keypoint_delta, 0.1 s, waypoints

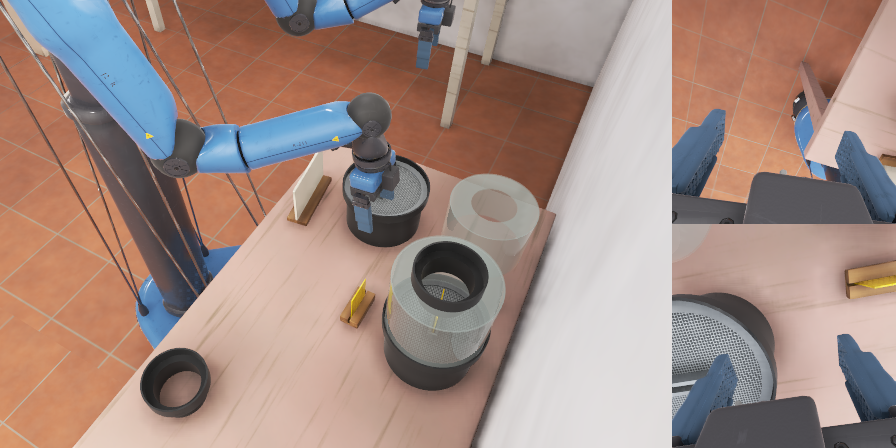R 77 766 666, 11 99 -5, -48 1 -87, 86. L 215 689 1097, 0 100 0, -33 0 -94, 94. Base. Camera 1728, 0 77 63, 100 0 0

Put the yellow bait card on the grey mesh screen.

R470509438513499490513497490 L500500500 B500500500
